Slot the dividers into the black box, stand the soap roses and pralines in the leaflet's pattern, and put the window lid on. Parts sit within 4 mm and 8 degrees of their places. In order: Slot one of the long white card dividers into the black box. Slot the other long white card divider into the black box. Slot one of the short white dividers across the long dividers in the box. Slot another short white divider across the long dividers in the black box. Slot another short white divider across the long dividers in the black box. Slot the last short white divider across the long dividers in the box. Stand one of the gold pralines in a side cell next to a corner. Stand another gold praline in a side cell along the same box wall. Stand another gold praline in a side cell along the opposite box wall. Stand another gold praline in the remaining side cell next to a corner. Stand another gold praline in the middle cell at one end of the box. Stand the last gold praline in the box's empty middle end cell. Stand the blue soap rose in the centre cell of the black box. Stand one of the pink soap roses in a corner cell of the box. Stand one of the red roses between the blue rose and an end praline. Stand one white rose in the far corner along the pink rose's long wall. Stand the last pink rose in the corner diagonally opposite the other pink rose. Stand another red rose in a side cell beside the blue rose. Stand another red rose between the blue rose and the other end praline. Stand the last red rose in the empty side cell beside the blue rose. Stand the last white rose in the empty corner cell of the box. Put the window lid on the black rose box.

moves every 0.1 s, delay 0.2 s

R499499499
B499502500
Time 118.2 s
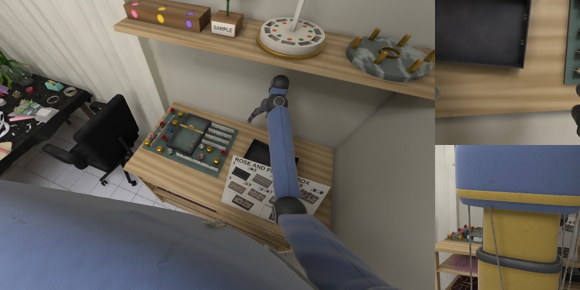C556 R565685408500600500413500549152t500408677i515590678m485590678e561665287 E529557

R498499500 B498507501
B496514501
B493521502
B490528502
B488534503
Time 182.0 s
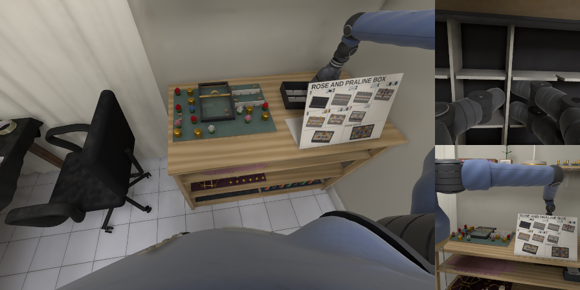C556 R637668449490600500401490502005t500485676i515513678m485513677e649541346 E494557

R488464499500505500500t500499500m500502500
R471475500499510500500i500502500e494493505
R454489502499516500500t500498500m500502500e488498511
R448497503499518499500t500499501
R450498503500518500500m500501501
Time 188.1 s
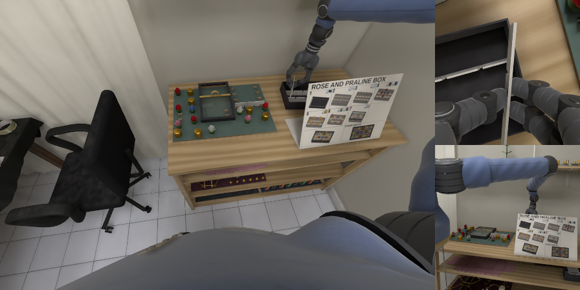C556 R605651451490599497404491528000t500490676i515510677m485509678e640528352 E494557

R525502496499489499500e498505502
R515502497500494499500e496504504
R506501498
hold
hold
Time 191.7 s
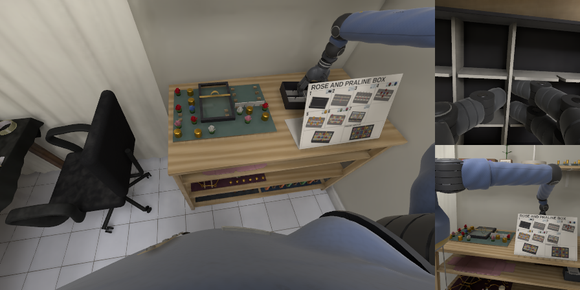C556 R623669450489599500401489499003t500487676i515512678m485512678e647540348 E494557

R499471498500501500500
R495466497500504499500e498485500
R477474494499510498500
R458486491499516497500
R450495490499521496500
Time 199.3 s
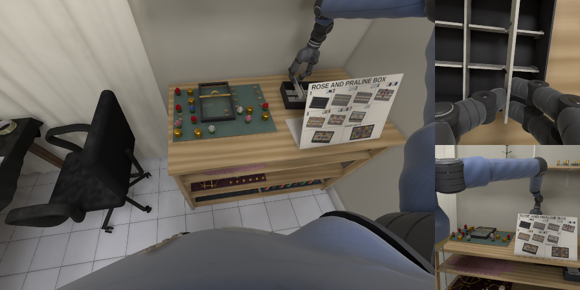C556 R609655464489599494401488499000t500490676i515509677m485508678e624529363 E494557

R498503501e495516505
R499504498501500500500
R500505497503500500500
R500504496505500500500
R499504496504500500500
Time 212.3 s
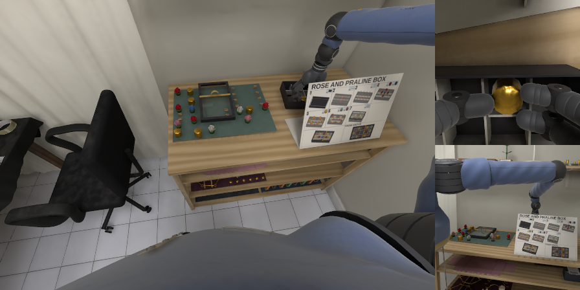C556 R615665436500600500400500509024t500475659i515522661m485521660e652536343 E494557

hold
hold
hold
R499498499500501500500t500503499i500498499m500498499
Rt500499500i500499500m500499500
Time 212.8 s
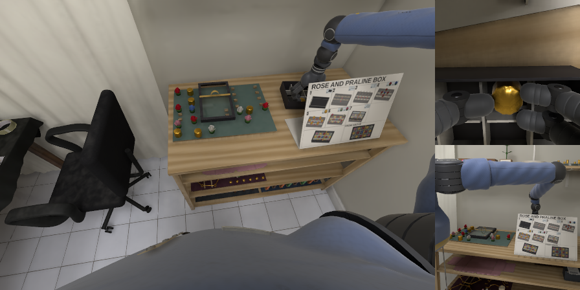C556 R616667436500600500400500509024t500475659i515522661m485521660e652537343 E494557

Rt500498500i500502500m500502500
Rt500497500i500503500m500503500
Rt500495500i500507500m500508500
hold
Rt500498500
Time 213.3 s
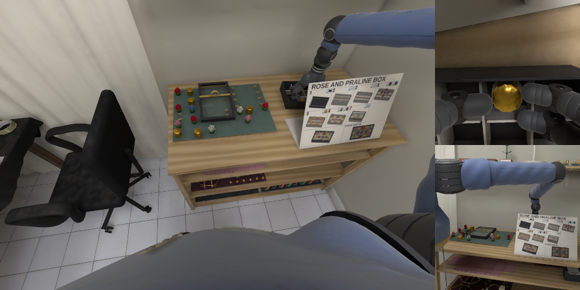C556 R616667436500600500400500510028t500472659i515524661m485522660e652537343 E494557

hold
hold
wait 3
R499489499
R497481498
R487478496500503500500e497491502
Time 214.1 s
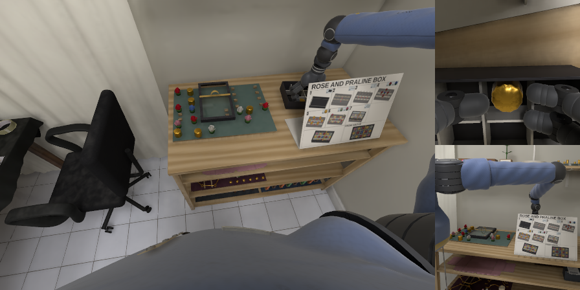C556 R616667436500600500400500510036t500470659i515529661m485528660e652537343 E494557

R475481494500506500500
R461487492500509500500
R451495490500512500500
R448499489499513500500e483502516
R447499489499514500500
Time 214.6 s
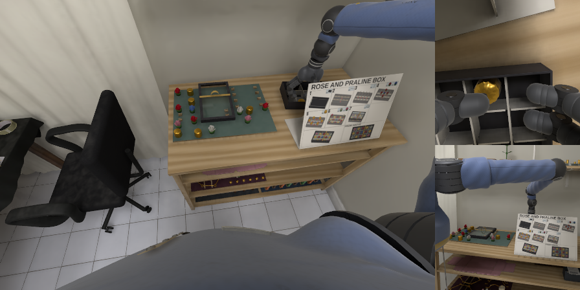C556 R605659434500600500402500518036t500470659i515529661m485528660e651533344 E494557

R447498489500515500500
R447498489500515500500
R447499488500515500500e480505517
R446498489500515501500e477503518
R448498489500514501500
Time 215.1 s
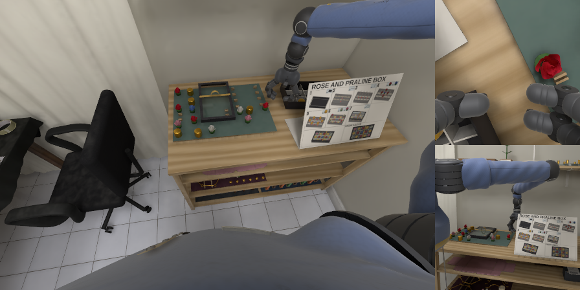C556 R577659429501600500410501544036t500470659i515529661m485528660e642535352 E494557

R451499489500513500500
R456500490500510500500
R463500492500508501500e480503513
R475501494500505501500e486504509
R484501496500503500500e491504506
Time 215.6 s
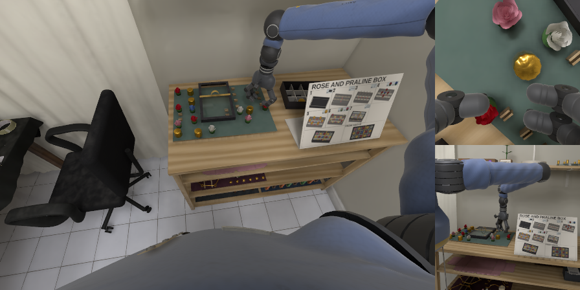C556 R550659424501600500425500566036t500470659i515529661m485528660e629537362 E494557

R493501497e496506503
Re499505501
hold
hold
R499506499
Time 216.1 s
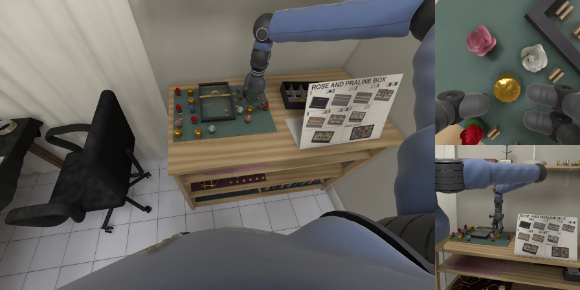C556 R542660422501600500429500570036t500470659i515529661m485528660e625538364 E494557

R499514499
R500517499
R499514499
R499507499
hold
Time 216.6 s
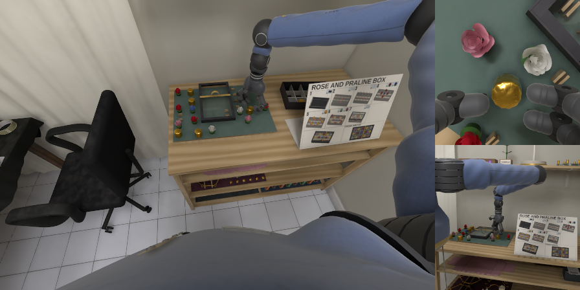C556 R542666422500600500428500570036t500470659i515529661m485528660e624542365 E494557

hold
hold
Rt500507500i500495500m500496500
Rt500508500i500494500m500495500
Ri500494499m500495500
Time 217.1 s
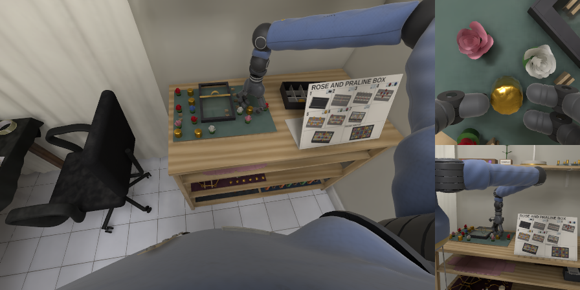C556 R542668422500600500428500570036t500470659i515529661m485528660e624543365 E494557

Ri500494499m500495500
Rt500497499i500499499m500495500
Rt500498499m500499500
Rt500500498i500499499
Rt500504498i500496499m500498499
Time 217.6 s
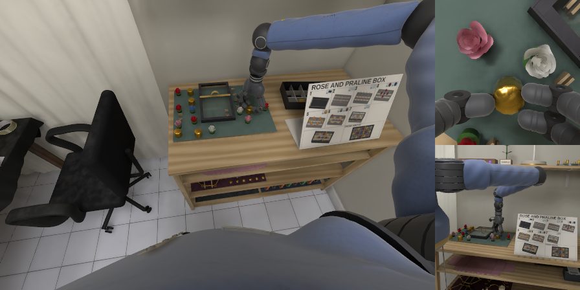C556 R542668422500600500428500570025t500475659i515523660m485522660e624543365 E494557

Rt500505498i500495498m500496498
Rt500503499i500496499m500498499
hold
hold
R499490499t500504499e499495500
R499480499i500496499m500498499e503489498
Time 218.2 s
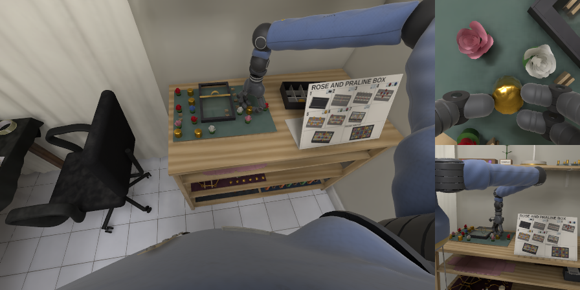C556 R542668422500600500428500570025t500475658i515523660m485521660e624543365 E494557

R500468498e503481497
R504462499499499500500e502468496
R521471502499496500500t500504498i500495498e511472490
R540483506500494500500t500505498m500497499e522485484
R552493506500494500500e528497481
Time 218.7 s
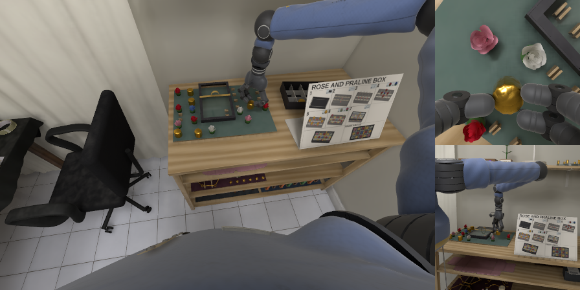C556 R543656422500600500428500569024t500475659i515523660m485521660e625533364 E494557

R553497507500493500500e527500481
R552499507500492500500e524500482
R551498506500492499500
R551497506500492499500
R552498506500491499500
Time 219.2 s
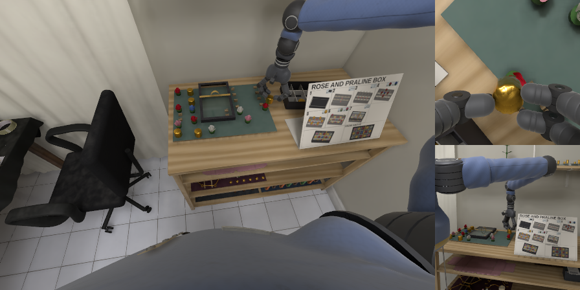C556 R569652426499600500419500559024t500475659i515523660m485521660e639528353 E494557

R552498506500491500500e518501484
R552498506500491500500e516500485
R551498506500492499500
R550498507501492499500
R552498507501492499500
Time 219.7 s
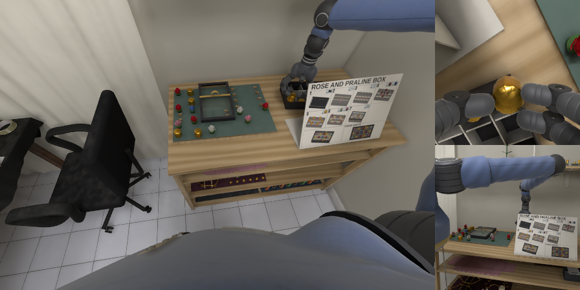C556 R599652430499600499410499545024t500475659i515523660m485521660e651528343 E494557

R552498506500492499500
R551498506500492499500
R548499506500493499500
R542500505501495499500
R534501503501496499500e502503498
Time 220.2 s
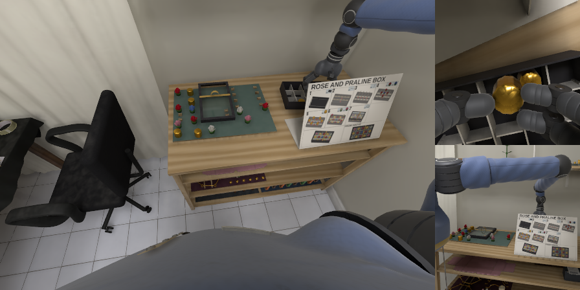C556 R627652434499600499405499530024t500475659i515523660m485521660e658530336 E494557

R522503502e497502504
R512504501500499499500
hold
R500500499
hold
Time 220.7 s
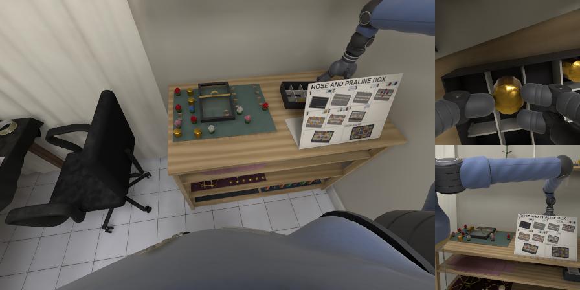C556 R644654436500600499403500524024t500475659i515523660m485521660e659531334 E494557

hold
R499504499
R499510499
R499515499
R499518499
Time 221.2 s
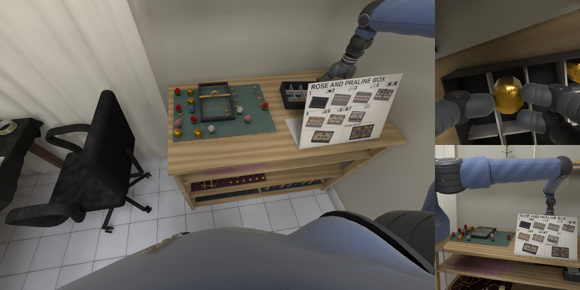C556 R644656436500600500403500524024t500475659i515523660m485521660e659531335 E494557

R499518499
R499514499
R499510498t500505497i500494497m500498500e499516503
R499506498e502516500
hold
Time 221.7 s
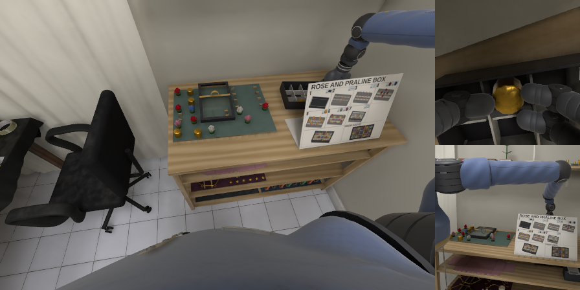C556 R644666436500600499403500524024t500475659i515523660m485521660e658536336 E494557

R499499499501500500500
hold
hold
hold
hold
